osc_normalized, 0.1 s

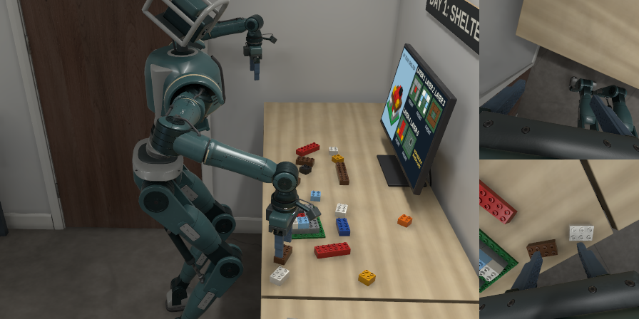R 252 -623 75, 0 0 -100, -50 -87 0, 60. L 332 398 202, 1 0 -100, 0 -100 0, 110. Base. Camera 3 -1720 934, 11 87 -47, 99 -13 -1

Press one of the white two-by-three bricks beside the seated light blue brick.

[-0.031, -0.089, -0.023, -0.011, 0.003, -0.089, -0.08, 0.000, 0.000, 0.000, 0.000, 0.000, 0.000, -1.00, 0.000, 0.000, 0.000]
